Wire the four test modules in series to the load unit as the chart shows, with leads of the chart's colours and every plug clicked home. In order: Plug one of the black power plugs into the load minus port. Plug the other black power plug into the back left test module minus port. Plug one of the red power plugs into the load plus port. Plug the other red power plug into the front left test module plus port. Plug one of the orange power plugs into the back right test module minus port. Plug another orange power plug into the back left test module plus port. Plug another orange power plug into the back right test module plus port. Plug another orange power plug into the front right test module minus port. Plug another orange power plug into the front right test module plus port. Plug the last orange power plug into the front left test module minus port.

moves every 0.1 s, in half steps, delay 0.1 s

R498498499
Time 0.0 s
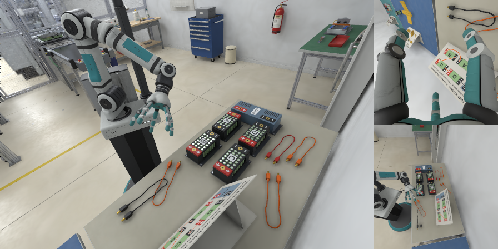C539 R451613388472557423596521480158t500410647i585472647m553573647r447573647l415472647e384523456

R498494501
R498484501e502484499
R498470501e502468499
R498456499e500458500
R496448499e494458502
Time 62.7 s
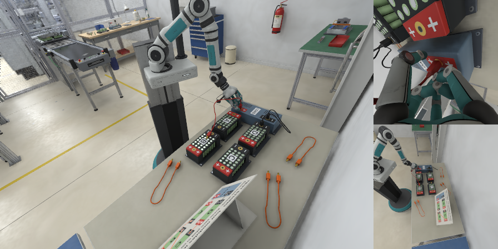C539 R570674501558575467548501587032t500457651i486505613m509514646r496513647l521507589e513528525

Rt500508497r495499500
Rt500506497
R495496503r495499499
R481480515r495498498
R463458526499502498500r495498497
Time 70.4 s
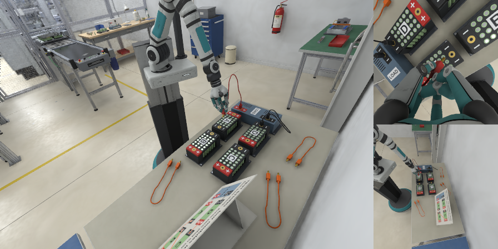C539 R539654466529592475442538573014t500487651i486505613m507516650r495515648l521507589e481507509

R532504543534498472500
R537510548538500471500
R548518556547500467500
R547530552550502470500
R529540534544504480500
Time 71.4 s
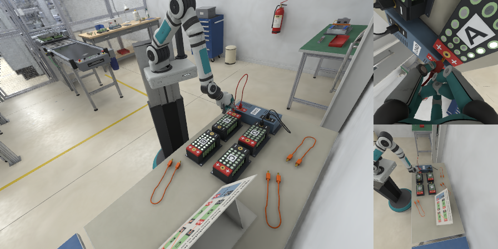C539 R555665484562574525457506590014t500487651i486505613m507516650r495515648l521507589e491522491

hold
R496500501
hold
hold
R498506501502500501500
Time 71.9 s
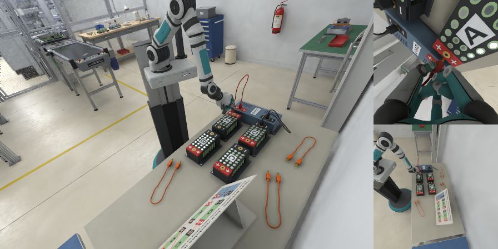C539 R555665484562574525457506590014t500487651i486505613m507516650r495515648l521507589e491522491

R500514500504500501500
R499516498504500501500
R499510498
R498508501
R497510503
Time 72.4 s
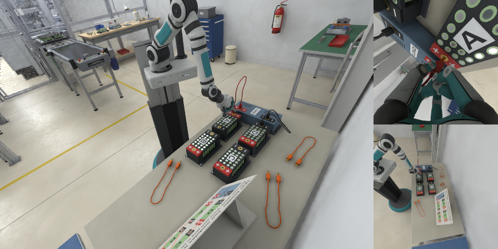C539 R556669483561574527456503590014t500487651i486505613m507516650r495515648l521507589e493525489

R497514503
R496518501
R494524502
R493524504
R491524504
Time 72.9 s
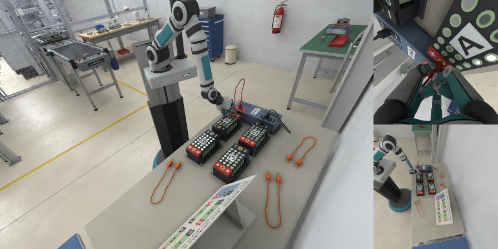C539 R555673483562574527456504590014t500488651i486505613m505516650r494515649l521507589e495529487

R491526506
R493524506
hold
R494508508
R494502510
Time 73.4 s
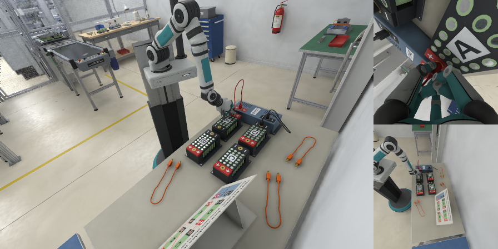C539 R555674483563573527457504590015t500488650i486505613m502516649r491515649l521507589e496531485

R495500512
hold
hold
R494502508t500503497m502490495r505489493
Rt500481502m518500501r500495496
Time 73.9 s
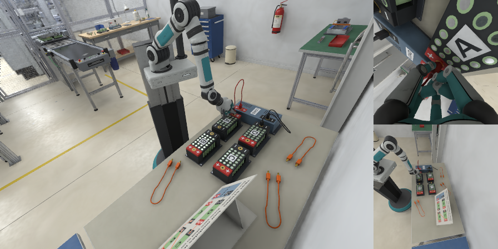C539 R555674483562574526457504590015t500488651i486505613m503516649r491515649l521507589e496530486

Rt500480502m521498500r498495497
Rt500480501m520499499r498496496
Rt500480499m504501498r499498497
Rt500488498m495503497r501499498
Rt500496499m486505498r503500501
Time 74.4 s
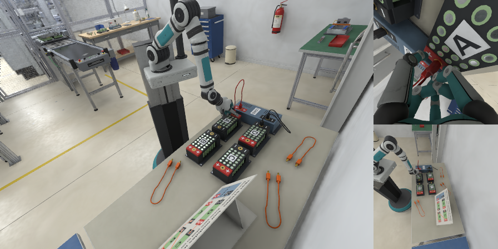C539 R555675485561574527456503590036t500458652i486505613m518511646r490510645l521507589e496530486

Rm486503499r505501502
Rm495500501r508499501
Rt500500501m502498502r506498501
Rt500505498m503497501r501499500
Rt500508497r498499499
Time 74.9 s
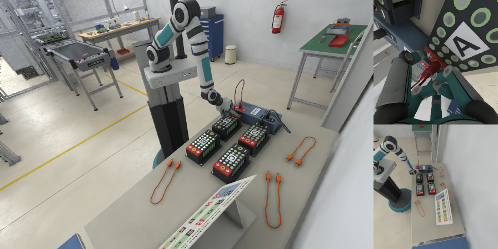C539 R555675484561574527456503590033t500457652i486505613m509515647r495512648l521507589e496530486

R494494500r494500499
R476478496r491502499
R454458489r491502499
R440438483502500499500r499500499
R437424479t500501499r504499500
